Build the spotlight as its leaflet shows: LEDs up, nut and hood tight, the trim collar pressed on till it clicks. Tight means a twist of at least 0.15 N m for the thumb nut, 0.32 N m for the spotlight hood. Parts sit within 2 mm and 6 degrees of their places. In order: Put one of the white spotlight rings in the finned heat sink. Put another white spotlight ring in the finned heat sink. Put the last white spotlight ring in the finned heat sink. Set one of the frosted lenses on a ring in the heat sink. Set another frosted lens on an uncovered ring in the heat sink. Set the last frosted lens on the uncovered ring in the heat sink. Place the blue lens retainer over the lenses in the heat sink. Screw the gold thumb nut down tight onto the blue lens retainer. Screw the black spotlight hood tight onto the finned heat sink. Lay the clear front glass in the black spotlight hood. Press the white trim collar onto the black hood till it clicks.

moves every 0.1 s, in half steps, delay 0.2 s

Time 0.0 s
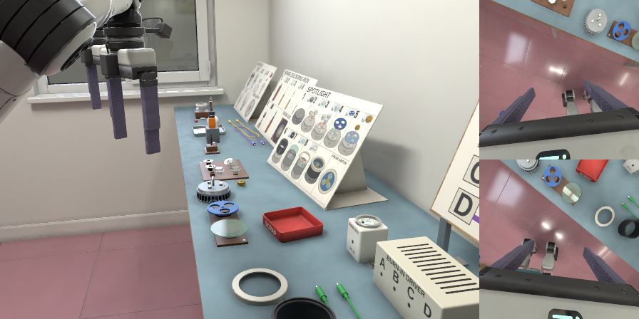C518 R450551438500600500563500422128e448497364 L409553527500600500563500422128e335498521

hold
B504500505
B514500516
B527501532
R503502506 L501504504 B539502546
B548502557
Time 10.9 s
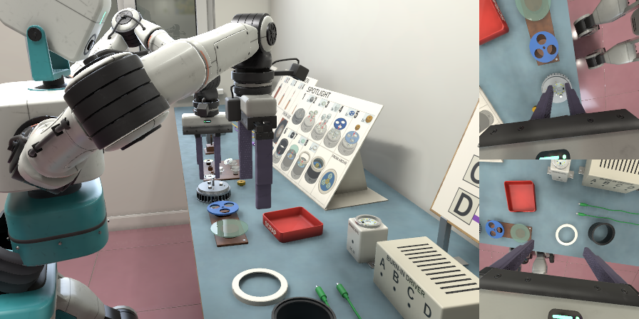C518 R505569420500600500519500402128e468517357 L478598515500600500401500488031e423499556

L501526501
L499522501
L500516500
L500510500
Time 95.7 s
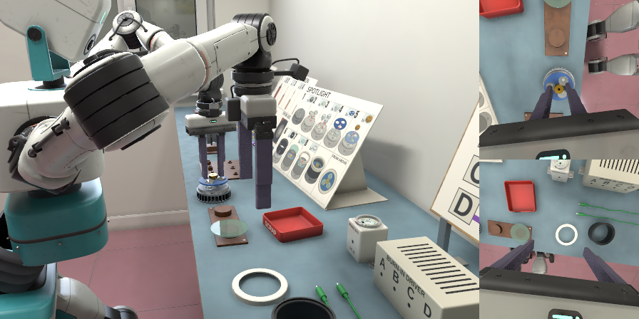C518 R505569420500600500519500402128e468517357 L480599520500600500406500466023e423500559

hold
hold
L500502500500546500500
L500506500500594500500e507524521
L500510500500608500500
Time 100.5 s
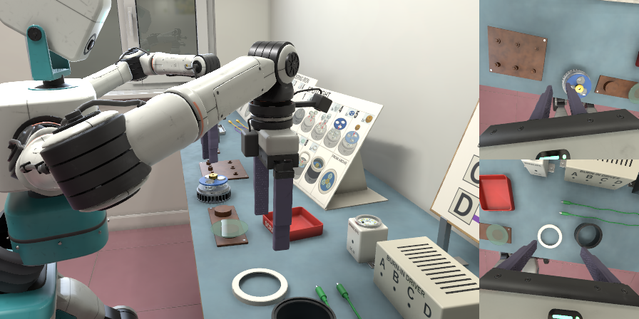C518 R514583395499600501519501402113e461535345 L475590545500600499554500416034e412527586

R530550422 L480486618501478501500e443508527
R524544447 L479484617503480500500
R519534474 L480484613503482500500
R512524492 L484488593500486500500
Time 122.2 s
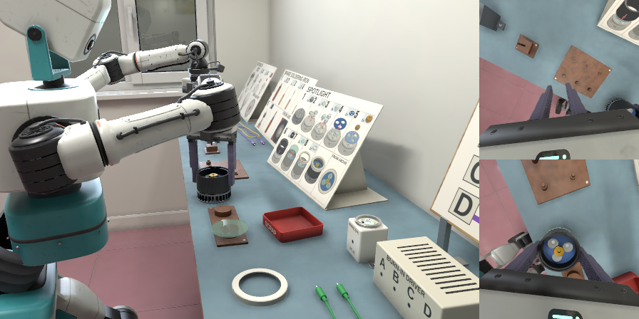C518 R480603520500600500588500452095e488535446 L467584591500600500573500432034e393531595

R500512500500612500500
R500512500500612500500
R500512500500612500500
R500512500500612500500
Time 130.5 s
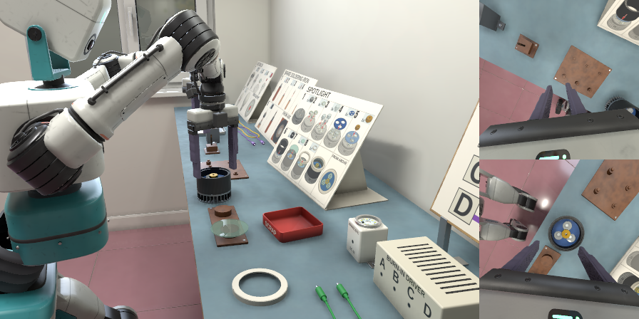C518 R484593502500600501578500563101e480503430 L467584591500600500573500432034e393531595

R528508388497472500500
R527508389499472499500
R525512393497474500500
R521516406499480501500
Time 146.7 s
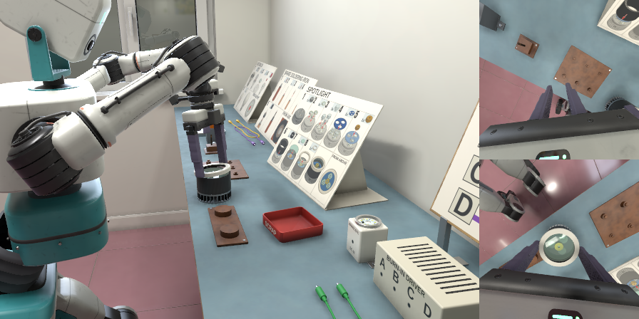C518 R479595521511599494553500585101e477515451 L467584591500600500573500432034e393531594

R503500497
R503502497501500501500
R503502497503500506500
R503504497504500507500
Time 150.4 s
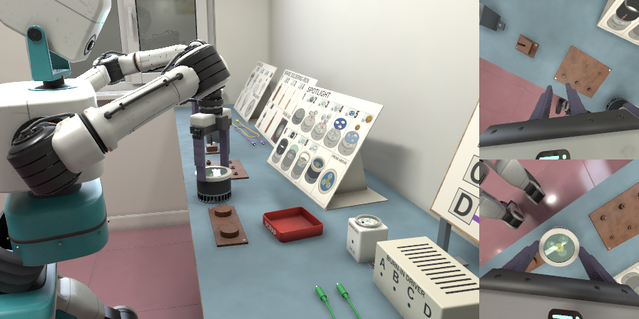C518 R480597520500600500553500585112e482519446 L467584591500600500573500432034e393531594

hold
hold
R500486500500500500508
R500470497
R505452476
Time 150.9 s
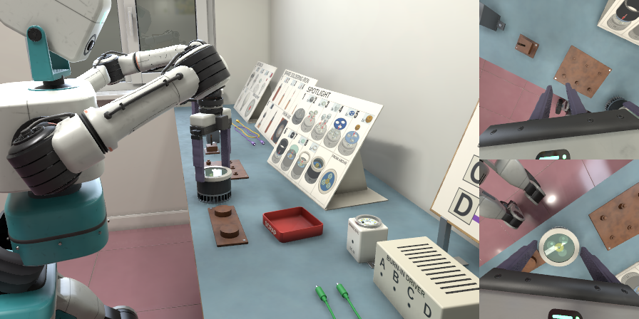C518 R480596520500600500553500585120e482518446 L467584591500600500573500432034e393531594

R511440454
R516436432500498500500
R518436420
R518436417499498501500
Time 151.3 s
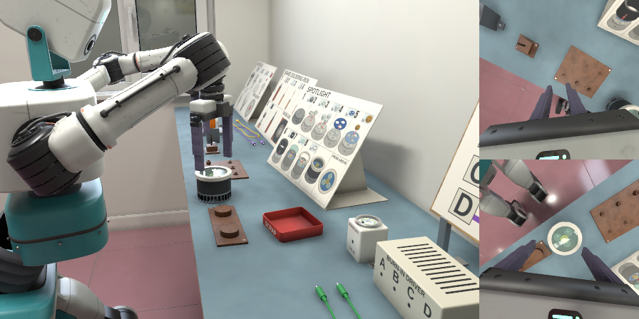C518 R482583511500600500552499585120e483511436 L467584591500600500573500432034e393531594

R518440420
R513452435
R510466452
R506478469
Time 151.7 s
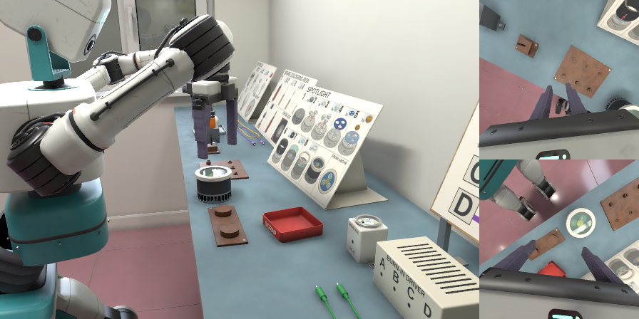C518 R486570493500600501552499586120e485506419 L467584591500600500573500432034e393531594

R503486480
R503490486500498500500
R503494492
hold
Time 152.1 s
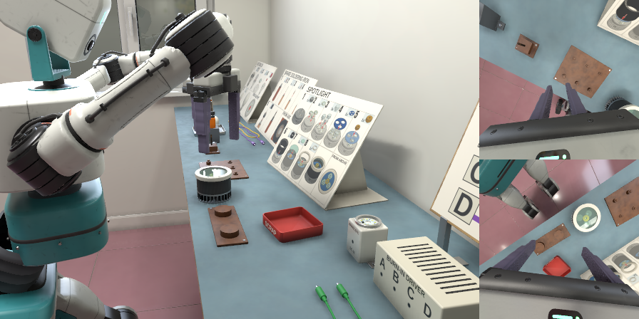C518 R487567489500600501551500586120e485505414 L467584591500600500573500432034e393531594

R500500500
hold
hold
hold
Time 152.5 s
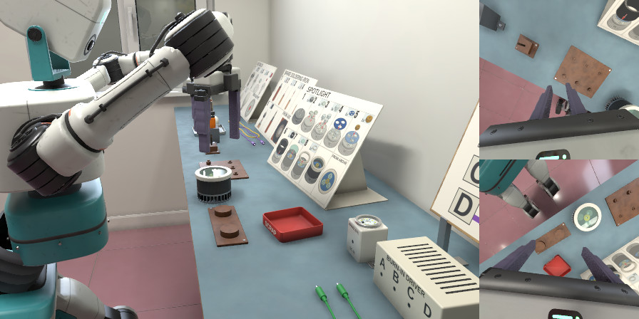C518 R487566488500600500551500586120e484505413 L467584591500600500573500432034e393531594

R500500500
hold
hold
hold
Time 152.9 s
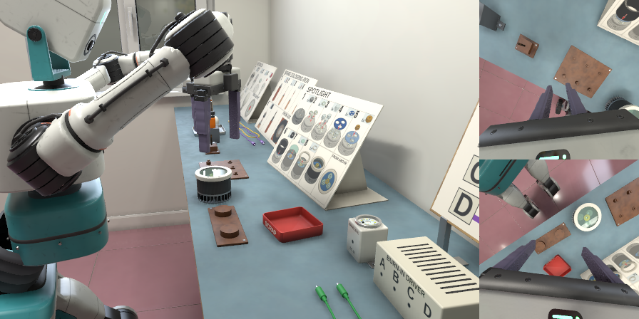C518 R487566488500600500551500586120e484505413 L467584591500600500573500432034e393531594

done
